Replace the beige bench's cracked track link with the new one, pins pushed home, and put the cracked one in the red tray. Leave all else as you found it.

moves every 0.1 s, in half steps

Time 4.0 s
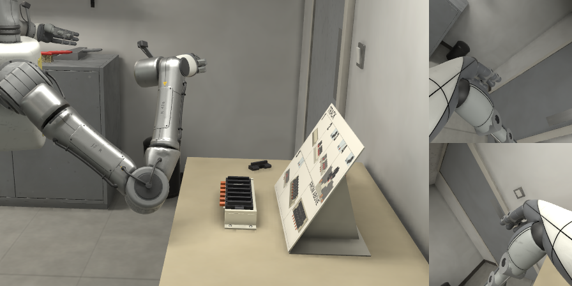C517 R472579692482533593593474527104t509490633i525612635m507613635r489613631e461635577 L363571805598518507510481402104t509510633i525388635m506387635r489387631e288637763

B489533535
B493523524
B496513513
hold
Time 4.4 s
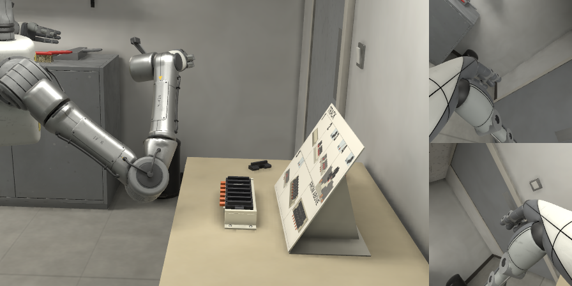C517 R464579707477533591591474533104t509490633i525612635m507613635r489613631e460635594 L348571813598518513516481403104t509510633i525388635m506387635r489387631e273637767

hold
hold
hold
hold
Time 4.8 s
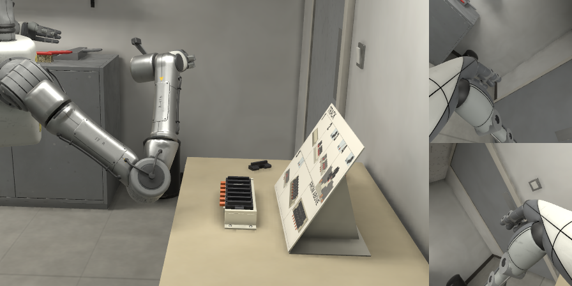C517 R464579707477533592591474533104t509490633i525612635m507613635r489613631e460635595 L348571812597518513516481403104t509510633i525388635m506387635r489387631e273637767

Lm500501500
Li498500500m499513501r500507501
Li495500500m499546486r499535497
Li493500500m499557464r500565471
